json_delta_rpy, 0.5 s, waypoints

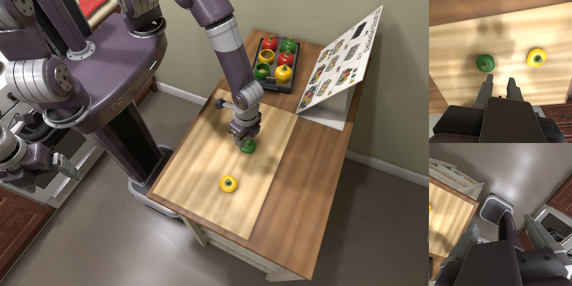R 158 -362 316, 0 -1 -100, -74 -67 0, 94. L 489 28 147, -1 1 -100, -31 -95 0, 30. Base. Camera 628 -365 846, -27 42 -86, 89 45 -6

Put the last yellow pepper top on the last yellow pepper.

{"right": {"position": {"x": 0.0, "y": -0.4, "z": -0.2}}, "left": {"position": {"x": -1.3, "y": -112.6, "z": -44.4}, "rotation": {"roll": -0.3, "pitch": -0.2, "yaw": -13.9}}, "base": {"forward": 0.1, "left": 0.0, "turn_left": 0.0}}
